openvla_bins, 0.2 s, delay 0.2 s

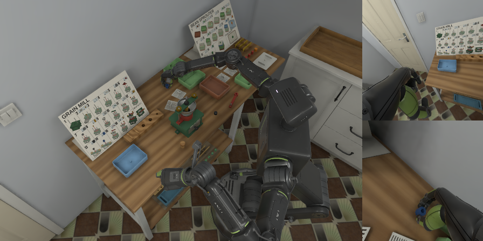R -87 -224 1728, 2 58 81, -81 -47 35, 16, tips 16 32 124, 24 63 125, 7 63 125, -10 40 62, -21 39 56. L -31 220 1036, 3 35 94, 100 2 -4, 23, tips 16 -21 107, 17 -73 107, 7 -43 74, -10 -40 66, -21 -39 60. Base. Camera 1287, -1 -59 -81

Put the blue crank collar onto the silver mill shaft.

128 127 126 128 128 128 4 128 128 128 128 128 128 128 128 128 128 128 127 128 128 127 128 128 128 128 128 128 61 128 128 128 128 128 128 128 128 128 128 128 128 128 128 128 128 128 128
